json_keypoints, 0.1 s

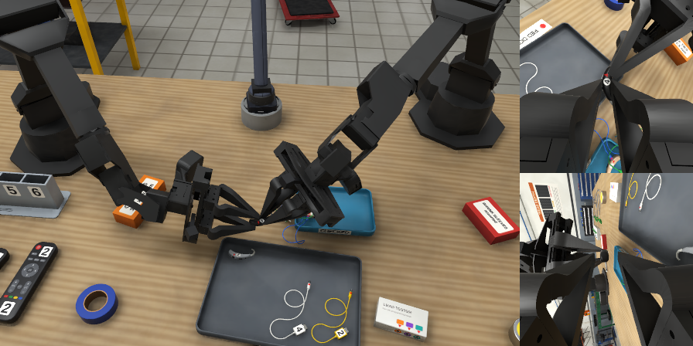R 398 -53 101, 18 96 -23, 1 -24 -97, 26. L 401 -24 106, 11 -66 -74, -92 -36 19, 9. Camera 826 -71 633, -71 6 -71, 9 100 -1
{"right": {"points": [376.6, -168.2, 128.7, 397.6, -47.9, 123.1, 398.0, -58.8, 78.6]}, "left": {"points": [388.0, 55.1, 194.5, 387.6, -29.5, 108.2, 414.2, -19.2, 102.8]}}

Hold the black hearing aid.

{"right": {"points": [377.2, -168.2, 129.1, 399.0, -48.1, 124.0, 399.3, -58.7, 79.5]}, "left": {"points": [387.9, 54.9, 194.6, 389.6, -28.9, 107.9, 411.9, -20.3, 103.4]}}
